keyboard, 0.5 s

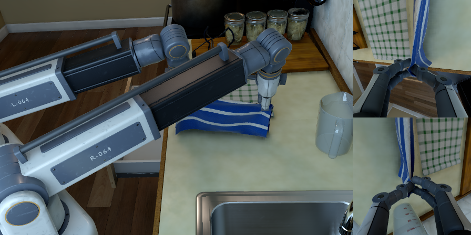R 212 643 876, 6 93 36, 17 -37 91, 0, tips 0 -5 142, 12 7 145, -12 6 145. L -17 640 920, 6 93 36, -16 36 -92, 0, tips 0 5 143, 12 -6 145, -12 -7 145. Camera 1693, -4 61 79, 100 7 0

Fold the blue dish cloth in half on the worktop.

R> a13 f43 s69 i3 L> a12 f42 s69 i3 l1
